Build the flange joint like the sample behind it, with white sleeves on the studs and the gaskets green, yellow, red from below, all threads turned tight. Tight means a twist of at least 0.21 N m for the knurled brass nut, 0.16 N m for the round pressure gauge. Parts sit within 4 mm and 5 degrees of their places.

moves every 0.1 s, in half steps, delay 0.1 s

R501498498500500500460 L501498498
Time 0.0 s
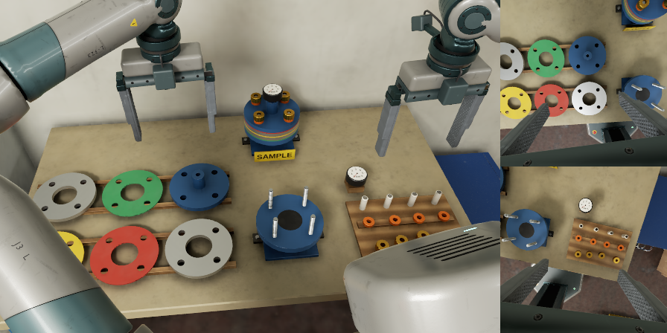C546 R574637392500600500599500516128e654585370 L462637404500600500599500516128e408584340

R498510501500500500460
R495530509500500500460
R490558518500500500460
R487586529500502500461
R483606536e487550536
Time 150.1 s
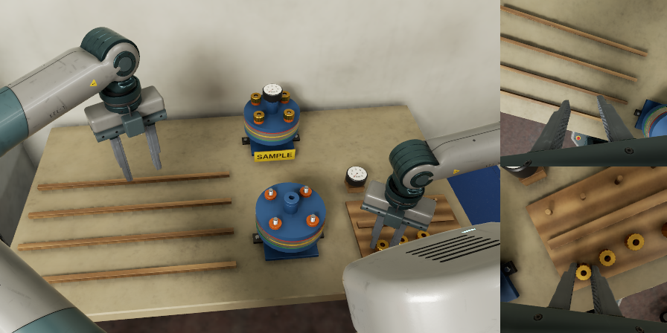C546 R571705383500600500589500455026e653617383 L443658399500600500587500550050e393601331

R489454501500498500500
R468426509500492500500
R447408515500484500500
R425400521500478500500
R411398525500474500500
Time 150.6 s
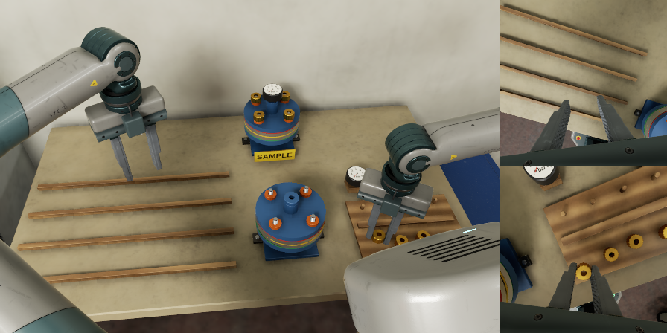C546 R564693385500600500592500461026e648610385 L444658399500600500587500550050e393601331

R402400526500470500500e405438529
R399402528500470500500e402440526
R395406528500468500500e396444525
R391412529502468501500e397454523
R384428531502466501500e388468524
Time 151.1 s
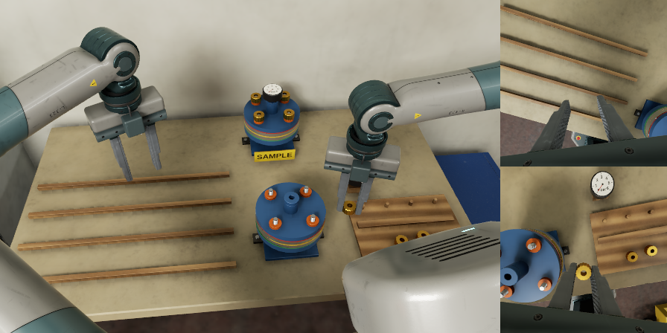C546 R545675391501600500598499480026e629599390 L443658399500600500587500550050e393601331

R376446535501464502500e380480524
R371464538499462502500
R369480537499460502500
R371496538502460501500
R381510535502464501500
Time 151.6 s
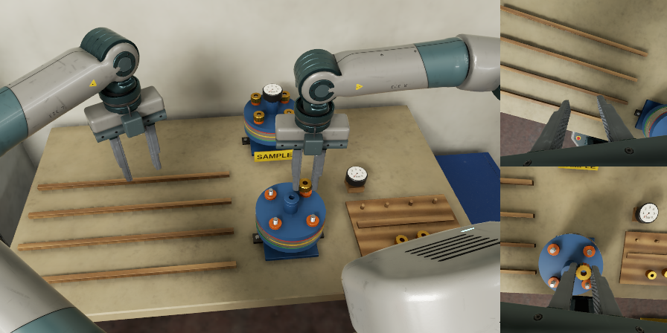C546 R521668398500600499600500504026e605597394 L443658399500600500587500550050e393601331

R411526525502474501500
R443534516501484502500
R473530506501492502500
hold
hold
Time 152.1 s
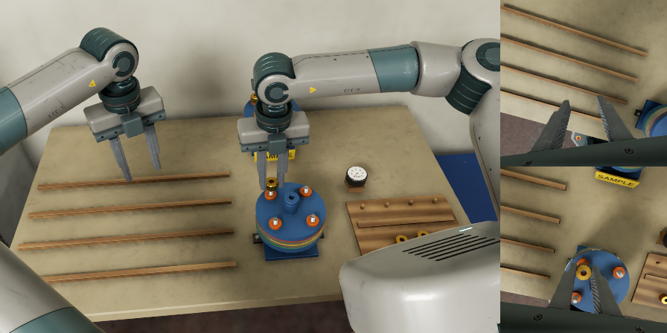C546 R509673402500600500599500516026e593602396 L443658399500600500587500550050e393601331

hold
hold
hold
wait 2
R505498497
R507498498
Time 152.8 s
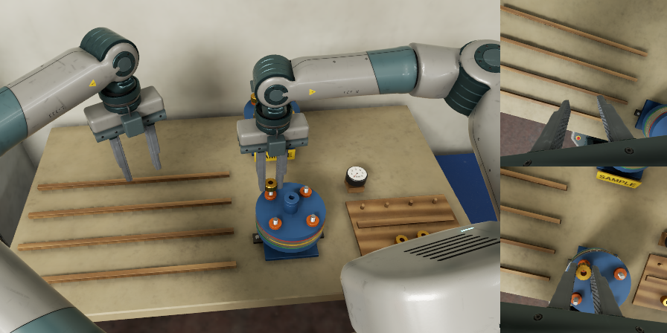C546 R508673402500600500599500517026e593602396 L443658399500600500586500550050e393601331

hold
hold
hold
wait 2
R501502496
R501504496
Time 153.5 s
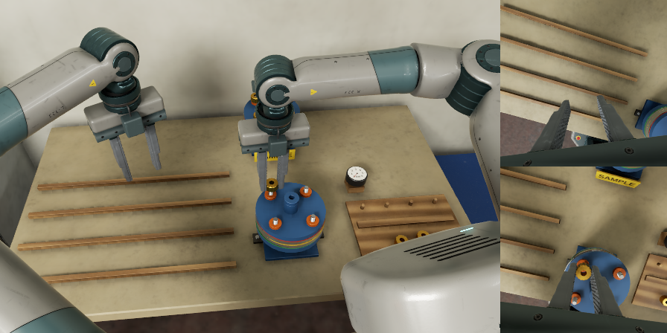C546 R509674402500600500599500517026e594602396 L443658399500600500587500550050e393601331

R501508496
R501510498
R502510499
R502510499
R502510499e496502501
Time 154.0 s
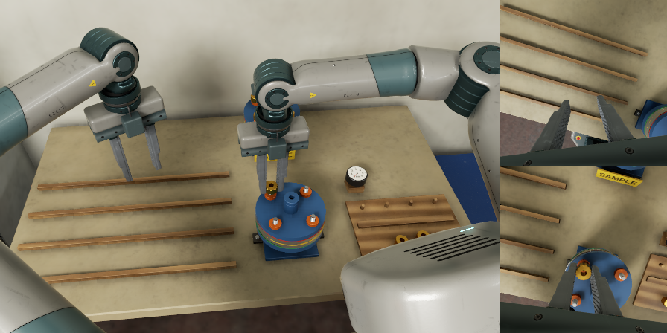C546 R509676401500600500599500517026e594603397 L443658399500600500587500550050e393601331

R502510499
hold
hold
hold
R503500497502544501500
R503500497502588501500
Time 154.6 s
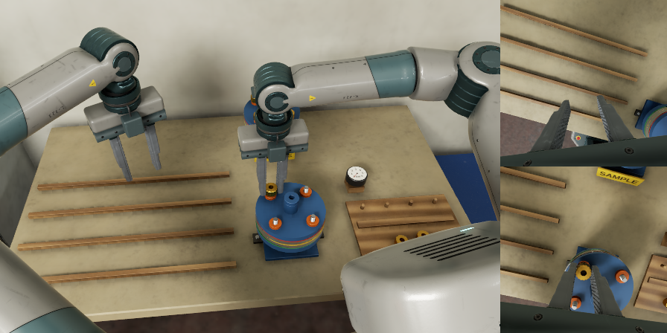C546 R509677402500600500599500516026e593603397 L443658399500600500587500550050e393601331

R503500497500626500500
R503500497500642500500e492472491
R503500497500648500500
R503500497500652500500
R503500497500652500500
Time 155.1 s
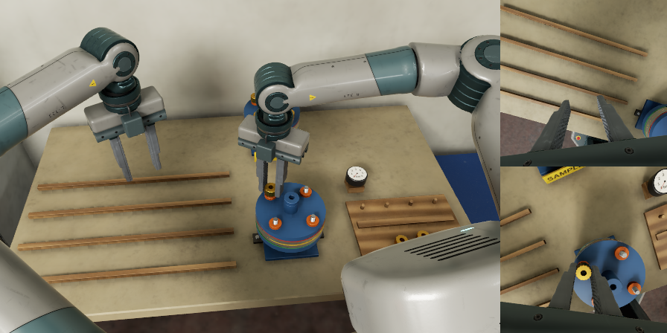C546 R509677402500600500580500440026e593598395 L443658399500600500587500550050e393601331

R502500499500652500500e488464486
R502500499500652500500
R502500499500652500500
R502500499500652500500
R502500499500652500500e482460482
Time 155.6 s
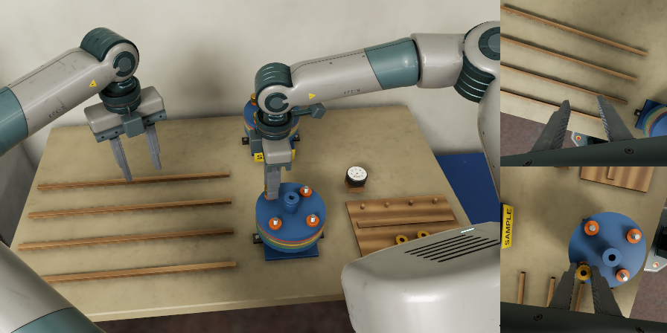C546 R509677401500600500493500400026e592590392 L443658399500600500586500550050e393601331

R502500499500652500500
R502500499500654500500
R502500499500654500500
R502500499500652500500e473452473
R502500499500652500500
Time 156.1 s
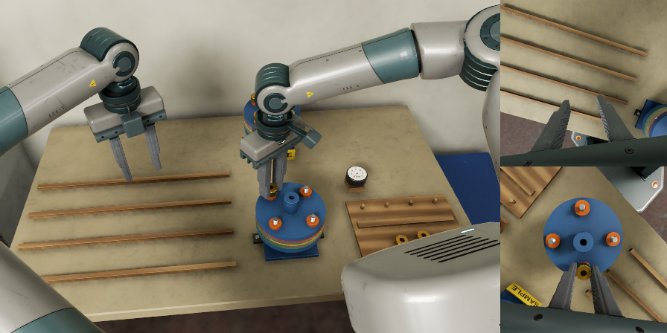C546 R509677401500600500412500452026e588581388 L443658399500600500587500550050e393601331

R502500499500652500500
R502500499500652500500
R502500499500652500500
R502500499500652500500
R502500499500650500500
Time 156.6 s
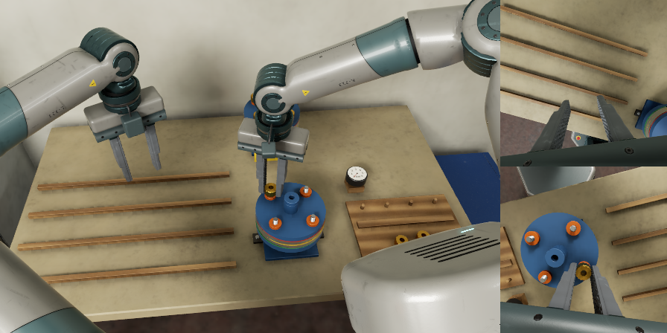C546 R509677401500600500412500548026e582572381 L443658399500600500587500550050e393601331

R502500499500630500500
R502500499500598500510
R502500499500524500509
R504500499500450500500
R502498499500392500500
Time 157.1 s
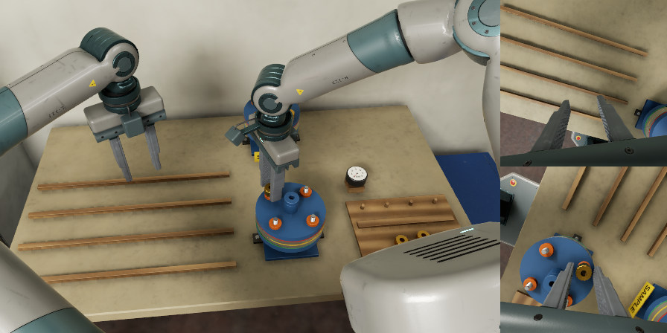C546 R509678401500600500458500591035e579567377 L443658399500600500587500550050e393601331

R504498499500364500500e533548542
R502498499500354500500
R502496499500350500500
R501498498500350500500
R502498499499348502500
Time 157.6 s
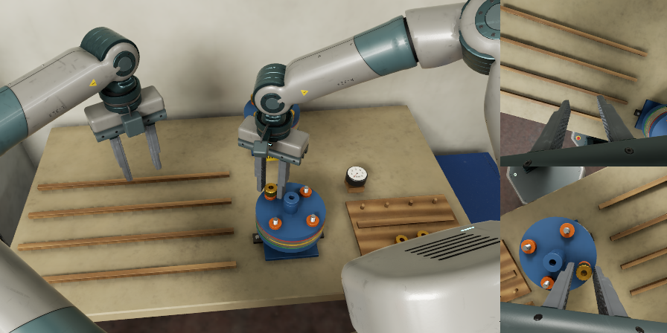C546 R509677401500600500403500526035e585576384 L443658399500600500587500550050e393601331

R502498499499348502500
R502498499499348502500e520554529
R502498499500348500500
R502498499500350500500
R502498499500350500500
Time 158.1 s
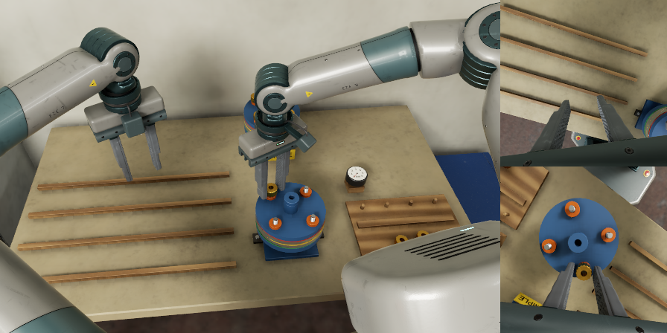C546 R509677401500600500426500433035e590586390 L443658399500600500587500550050e393601331

R502498499500350500500
R502498499499348502500e511546520
R502498499499348502500
R502498499500348500500
R501498496500348500500
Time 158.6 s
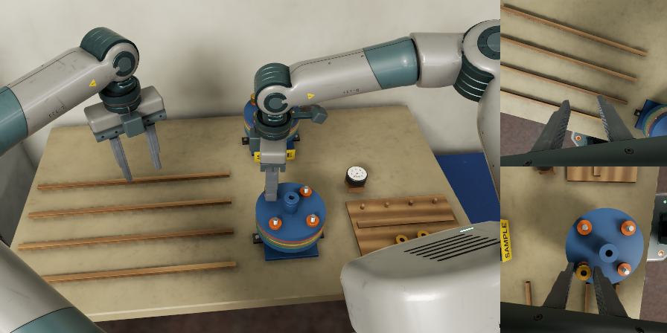C546 R509677402500600500516500401035e592594394 L443658399500600500587500550050e393601331

R501498498500348500500e502538513
R501498498500348500500
R502498499500348500500
R503498497500348500500
R502498499500348500500
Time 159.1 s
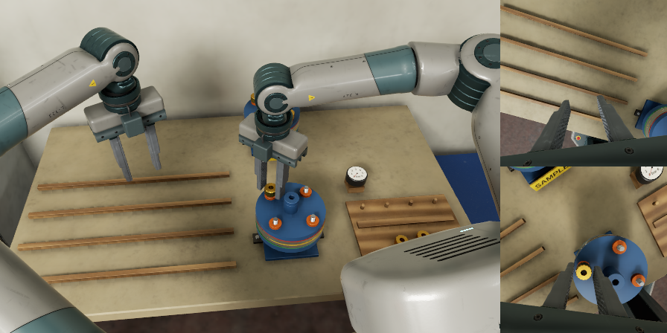C546 R509677402500600500591500460035e593601396 L443658399500600500587500550050e393601331

R502498499500348500500e503534509
R502498499500348500500
R502498499500348500500
R503498497500348500500e496528507
R502498499500352500500
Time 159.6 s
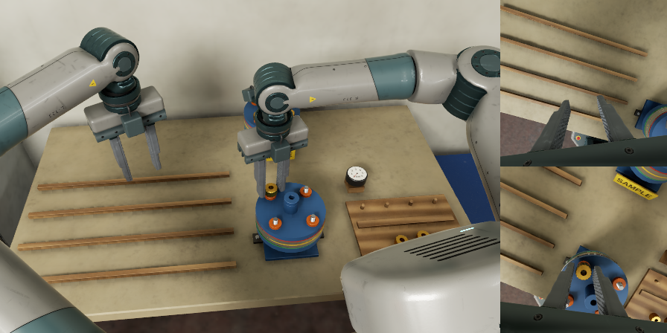C546 R509677401500600500584500555035e594607398 L443658399500600500587500550050e393601331

R502498499500372500500
R502498499500396500479
R502500499500428500500
R502500499500456500500
hold
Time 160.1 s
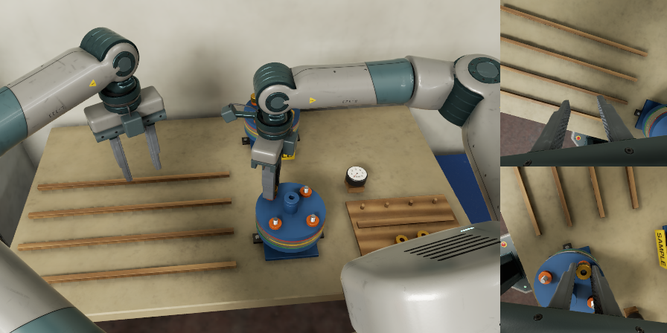C546 R509677401500600500525500597027e594610398 L443658399500600500587500550050e393601331

hold
hold
hold
hold
R502500499500544500500
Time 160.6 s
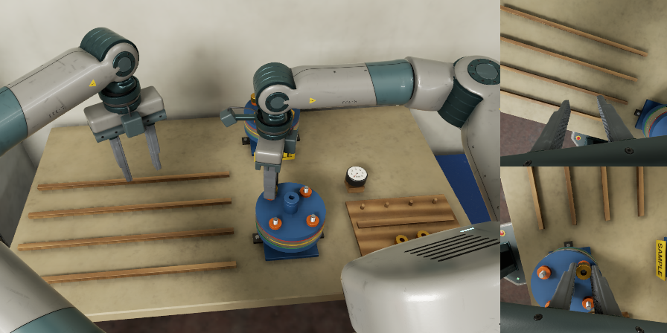C546 R509677402500600500519500598026e594611398 L443658399500600500587500550050e393601331

R502500499500588500500e497486497
R502500499500626500500
R502500499500644500500
R502500499500650500500e500474494
R502500499500652500500
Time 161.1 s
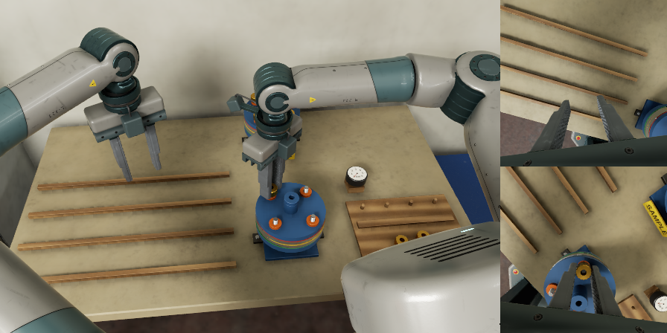C546 R509677401500600500579500561026e594607398 L443658399500600500587500550050e393601331

R502500499500652500500
R502500499500652500500
R502500499500652500500e494470492
R502500499500652500500
R502500499500652500500
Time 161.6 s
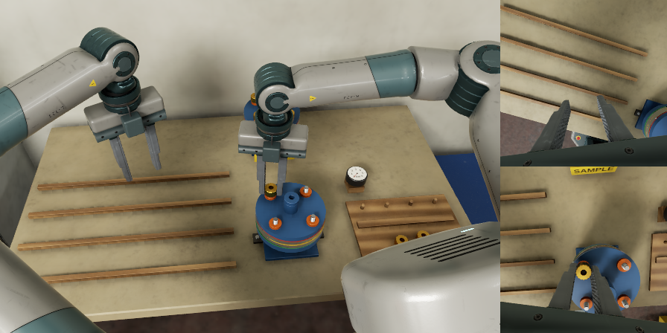C546 R509677401500600500595500467026e593601396 L443658399500600500587500550050e393601331

R502500499500652500500
R502500499500652500500e491468489
R502500499500652500500
R502500499500652500500
R502500499500652500500e486462485
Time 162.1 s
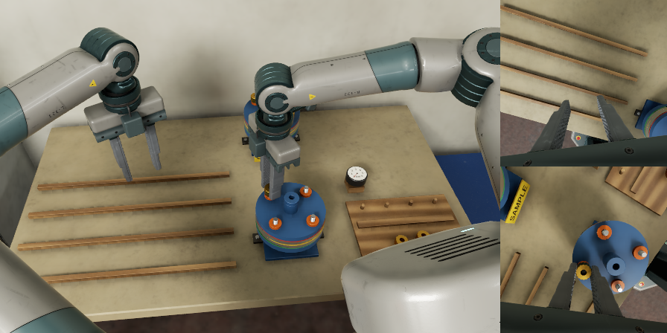C546 R509677401500600500524500403026e592594394 L443658399500600500587500550050e393601331

R502500499500652500500
R502500499500652500500
R502500499500652500500e481458480
R502500499500652500500
R502500499500652500500
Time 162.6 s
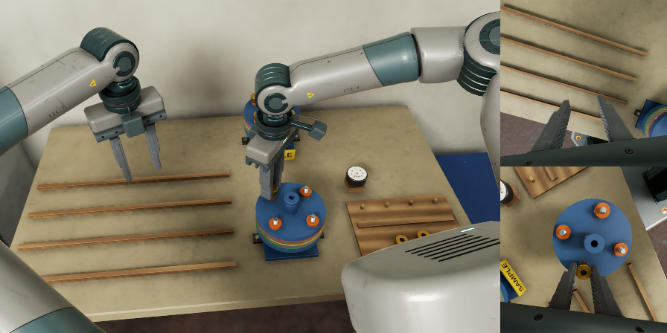C546 R509677402500600500432500427027e590586390 L443658399500600500587500550050e393601331

R502500499500652500500
R502500499500652500500e473454473
R502500499500652500500
R502500499500652500500
R502500499500652500500
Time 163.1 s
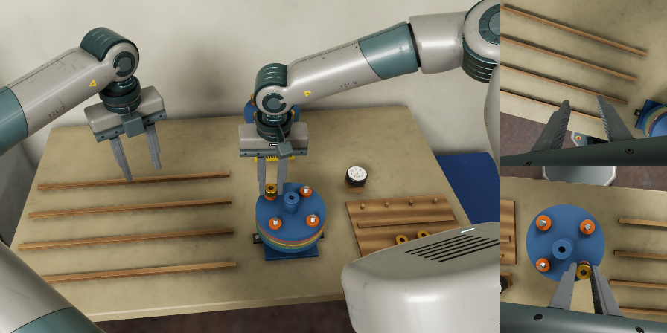C546 R509677402500600500402500518027e586576385 L443658399500600500587500550050e393601331

R502500499500652500500
R502500499500650500500
R502500499500630500500
R502500499500598500510
R502500499500524500509
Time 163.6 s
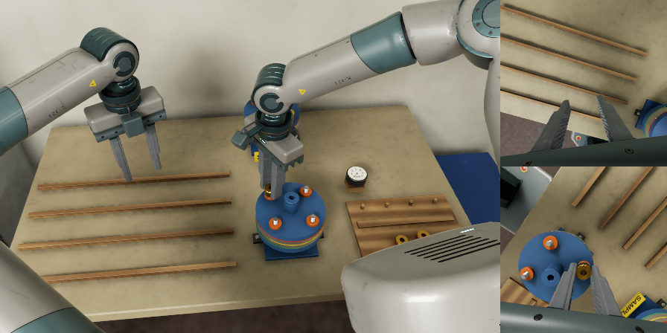C546 R509677401500600500453500588028e580568378 L443658399500600500587500550050e393601331

R502500499500450500500
R502498499500392500500
R502496499500364500500e530548539
R502498499500354500500
R502498499500350500500
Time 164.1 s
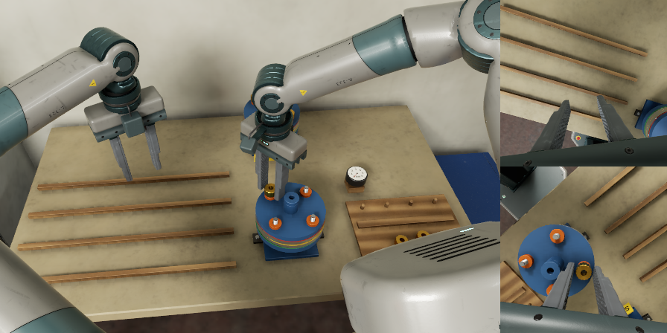C546 R509678402500600500414500551036e583573382 L443658399500600500587500550050e393601331

R502498499500350500500
R502498499499348502500
R502498499499348502500e524554532
R502498499499348502500
R502498499500348500500
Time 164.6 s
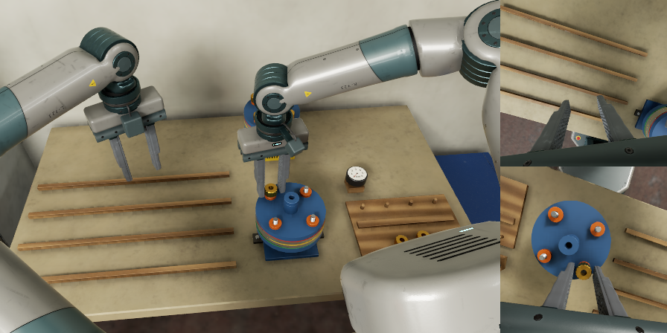C546 R509678402500600500410500456036e589583389 L443658399500600500587500550050e393601331

R502498499500350500500
R502498499500350500500
R502500499500348500500e511546520
R502500499499348502500
R502498499499348502500
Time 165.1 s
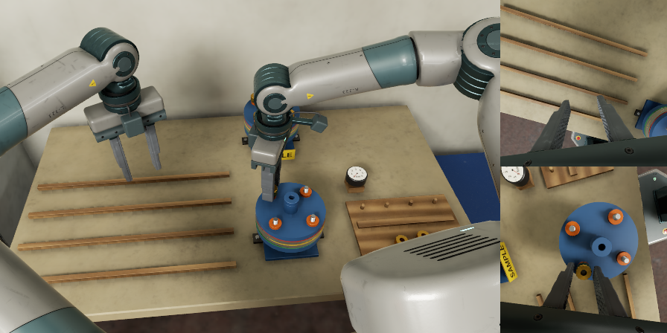C546 R509678402500600500488500401036e591592393 L443658399500600500587500550050e393601331

R501498496500348500500
R503498497500348500500e504540514
R501500496500348500500
R502498499500348500500
R502498499500348500500
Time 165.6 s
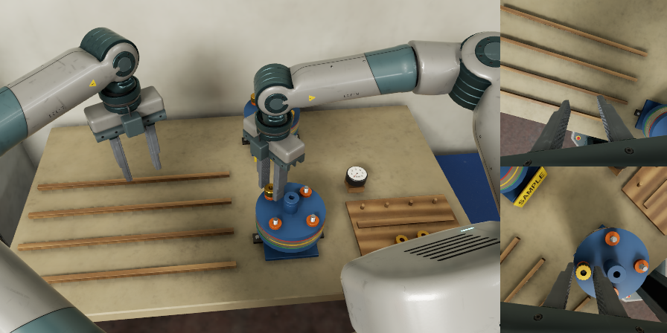C546 R509678401500600500577500436036e593599396 L443658399500600500587500550050e393601331

R502498499500348500500e499534510
R502500499500350500500
R502498499500350500500
R502498499500348500500
R502498499500348500500e498532508
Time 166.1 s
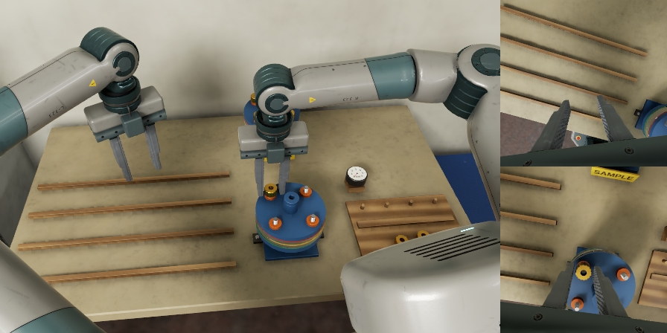C546 R509677402500600500596500529036e594606397 L443658399500600500587500550050e393601331

R502498499500348500500
R502498499500352500500
R503498497500370500500e501520504
R503500497500394500479
R502498499500428500500
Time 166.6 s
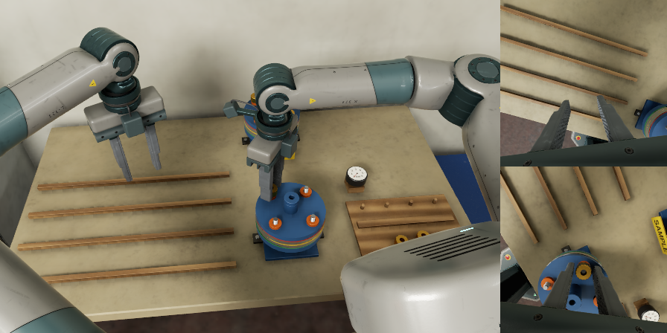C546 R509678401500600500535500594034e594610398 L443658399500600500587500550050e393601331

R502498499500456500500
hold
hold
hold
hold
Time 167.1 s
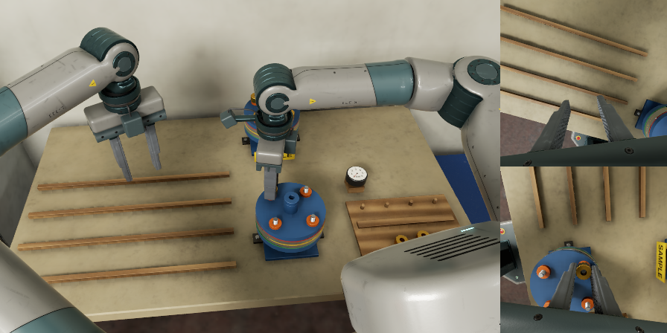C546 R509678401500600500517500599027e594611398 L443658399500600500586500550050e393601331

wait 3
R502498499500544500500
R502498499500588500500
R502498499502628501500
R502498499502644501500e497476495
R502498499500650500500
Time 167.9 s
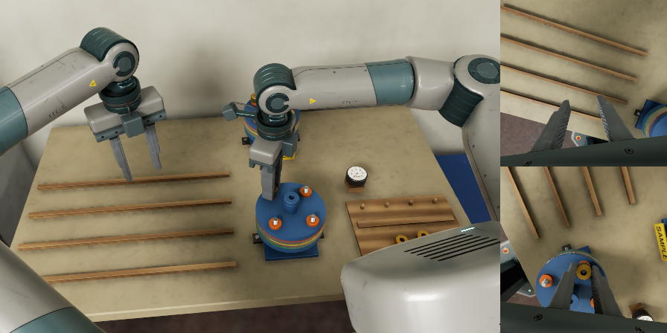C546 R509678401500600500556500583027e594609398 L443658399500600500587500550050e393601331

R502498499500652500500
R502498499500652500500e496472493
R502498499500652500500
R502498499500652500500
R502498499500654500500
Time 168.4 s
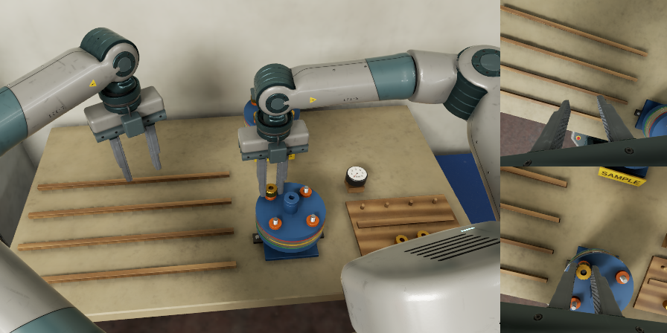C546 R509678401500600500600500498027e594603397 L443658399500600500586500550050e393601331

R502498499500654500500e490468491
R502498499500654500500
R502498499500652500500
R502498499500652500500e489466488
R502498499500652500500
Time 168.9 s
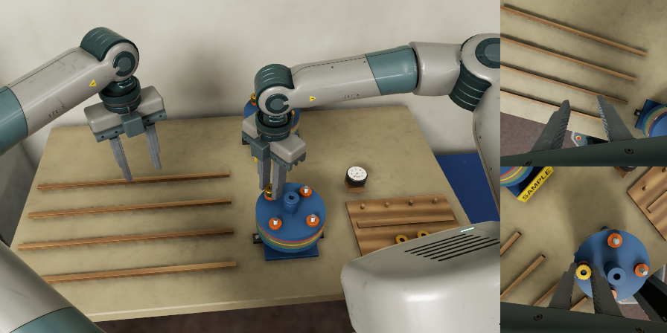C546 R509678401500600500553500415027e593597395 L443658399500600500587500550050e393601331

R502498499500652500500
R502498499500654500500e486460483
R502498499500654500500
R503498497500654500500
R503498497500652500500
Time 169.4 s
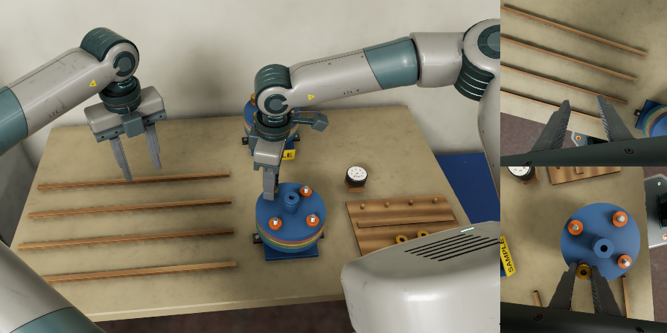C546 R509678402500600500457500410027e591589391 L443658399500600500587500550050e393601331

R503498497500652500500e479458479
R503498497500652500500
R503498497500652500500
R503498497500654500500e471452470
R503498497500654500500
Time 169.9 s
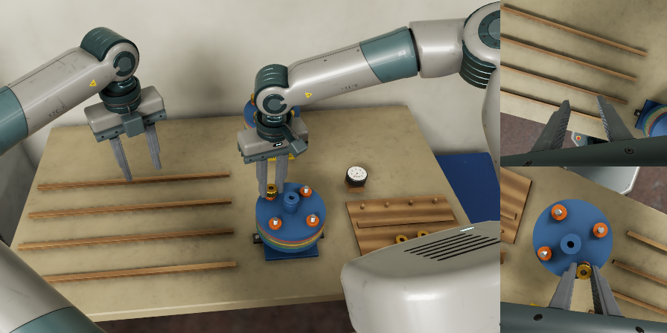C546 R509678402500600500401500487027e587580387 L443658399500600500587500550050e393601331

R503498497500654500500
R503498497500652500500
R503498497500648500500
R502498499500630500500
R502498499500598500510
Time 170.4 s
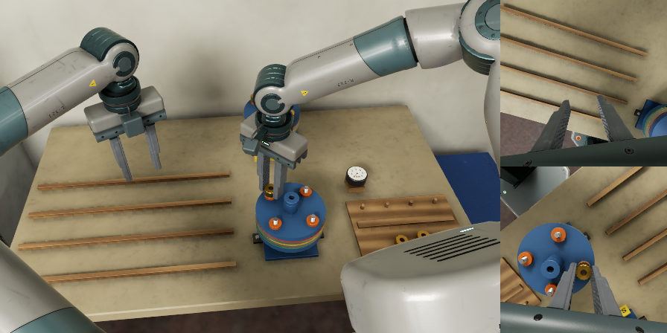C546 R509678402500600500435500576027e581570380 L443658399500600500587500550050e393601331

R502498499500524500509
R502498499500450500500
R502498499500392500500
R504500499500364500500e528550538
R502498499500354500500
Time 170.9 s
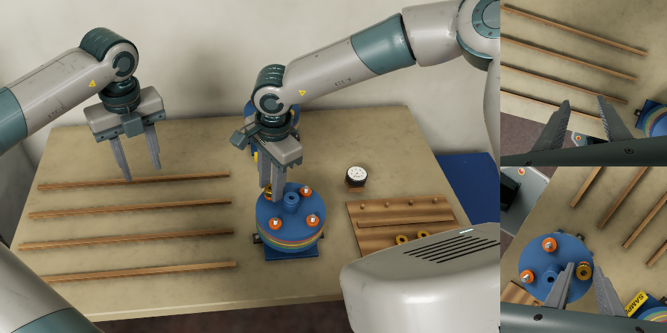C546 R509678401500600500432500573036e583573382 L443658399500600500587500550050e393601331

R502498499500350500500
R501498498500350500500
R502498499500348500500
R502498499499350502500
R502498499499348502500e518552529
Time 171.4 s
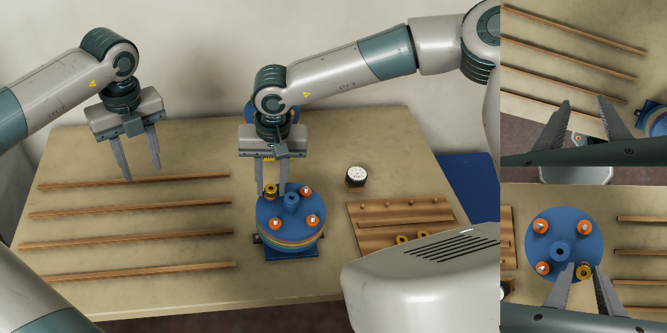C546 R509678401501600500401501484036e588583388 L443658399500600500587500550050e393601331

R502498499499348502500
R502498499500348500500
R502500499500348500500
R502500499500348500500e509546519
R502500499500350500500
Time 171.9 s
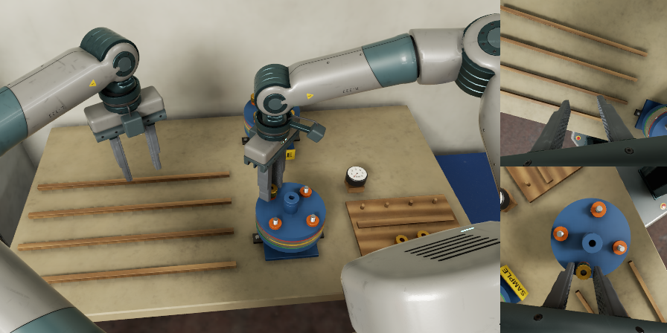C546 R509678401500600500460500408036e591592393 L443658399500600500587500550050e393601331

R502498499500350500500
R501498496499348502500
R503498497500348500500e506540514
R502498499500348500500
R502498499500348500500
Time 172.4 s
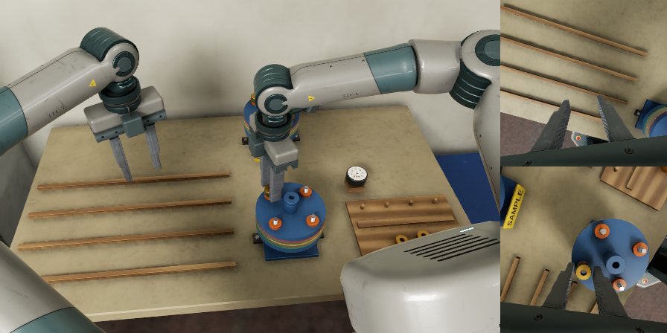C546 R509678402500600500555500416036e593599395 L443658399500600500587500550050e393601331

R502498499500348500500
R501498498500348500500e503534509
R502498499500348500500
R502498499500348500500
R503498497500348500500
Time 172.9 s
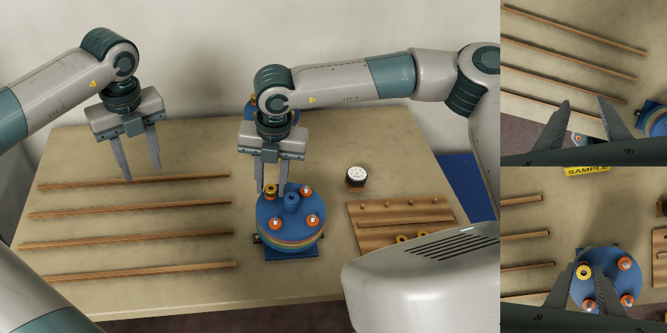C546 R509678402500600500600500500036e594605397 L443658399500600500587500550050e393601331

R502498499500348500500e500526506
R502500499500348500500
R502498499500352500500
R503500497500370500500
R503498497500396500479
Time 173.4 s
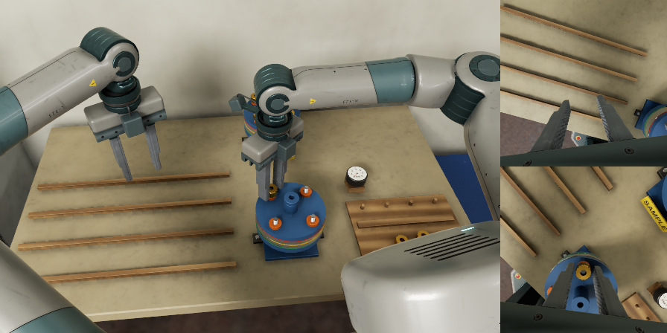C546 R509678402500600500555500584036e594610398 L443658399500600500587500550050e393601331

R502498499500430500500
R502498499500458500500
R501498498500478500500
hold
hold
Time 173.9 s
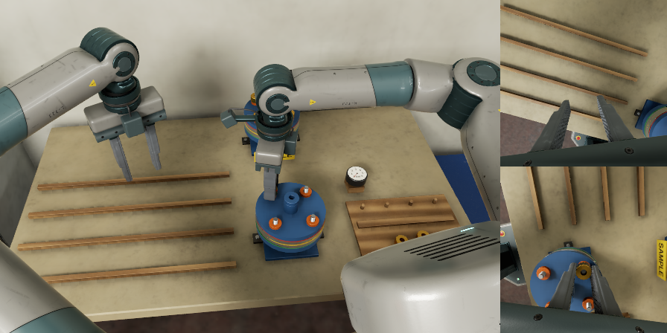C546 R509678401500600500518500598027e594612399 L443658399500600500587500550050e393601331

hold
hold
R502498499500544500500
R502498499500588500500e497484497
R502498499500628500500
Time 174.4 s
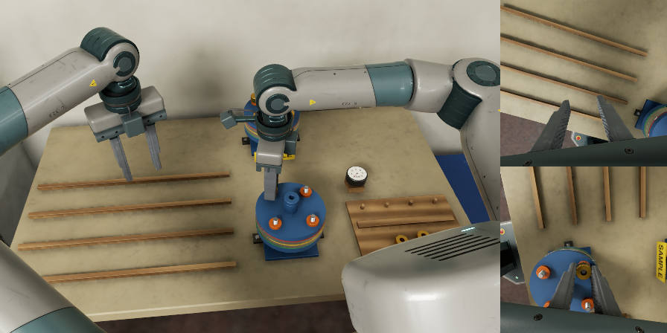C546 R509678401500600500525500597027e594611399 L443658399500600500587500550050e393601331

R502498499500644500500
R502498499500650500500
R502498499500652500500e494474494
R502498499500652500500
R502498499500652500500
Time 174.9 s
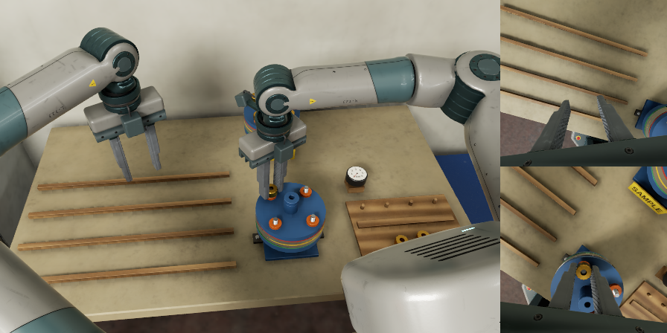C546 R509678401500600500593500537027e594606397 L443658399500600500586500550050e393601331

R502498499500652500500
R502498499500654500500e494470492
R502498499500654500500
R502498499500654500500
R502498499500652500500
